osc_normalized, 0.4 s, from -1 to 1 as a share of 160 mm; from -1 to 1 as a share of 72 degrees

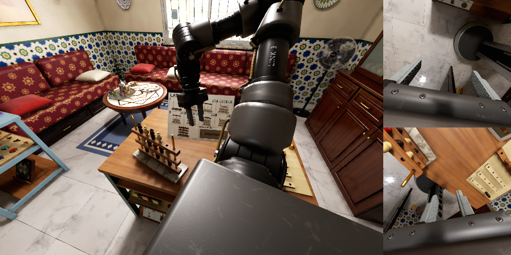R 286 -480 1104, -24 11 -97, -41 -91 0, 40. L 376 87 1078, 0 0 -100, -97 -22 0, 110. Base. Head -62 40. Camera 90 -76 1443, 36 -68 -64, -88 -47 0

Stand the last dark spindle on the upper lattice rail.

[-0.538, -0.187, -0.197, 0.014, 0.027, 0.019, 0.27, 0.000, 0.000, 0.000, 0.000, 0.000, 0.000, -1.00, 0.000, 0.000, 0.000, 0.000, 0.000]
